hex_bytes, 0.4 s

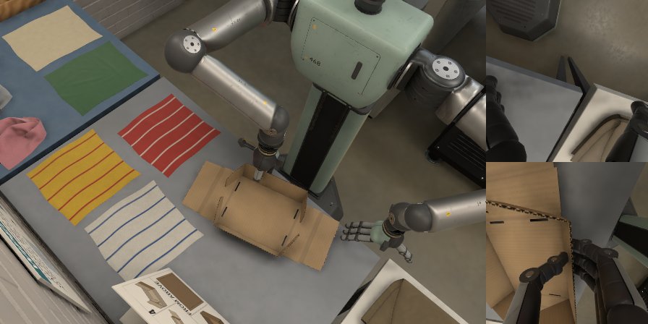R 152 1130 616, -2 100 -4, 43 5 90, 0, tips 0 -5 143, 23 9 146, 0 10 145, -23 10 145. L 517 1172 396, 4 100 -3, 90 -5 -44, 126, tips 0 103 125, 23 -101 129, 0 -101 129, -23 -102 129. Base. Camera 1202, 7 86 50, 100 -8 0

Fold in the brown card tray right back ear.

7F97AE7457027F9806FFF8008008008008008008008008008008008007FF8018BE7C3816800000800800800800800800800800800800800800800800800
